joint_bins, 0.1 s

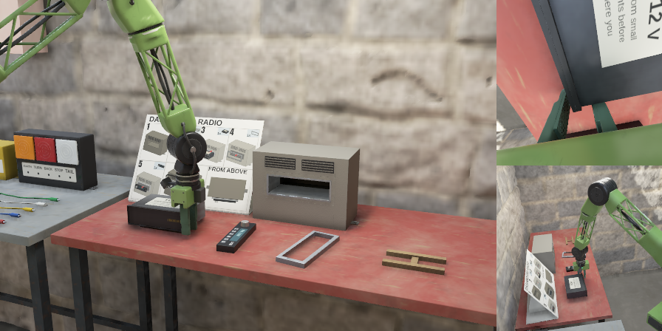R joints -17 48 115 0 17 -135, 754 210 10, 0 0 -100, 47 88 0, 31. Torso joints 711. Base. Camera 728 -1175 550, 13 96 -25, 99 -14 -1

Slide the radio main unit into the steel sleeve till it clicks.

128 128 128 128 128 127 0 128 128 128 128
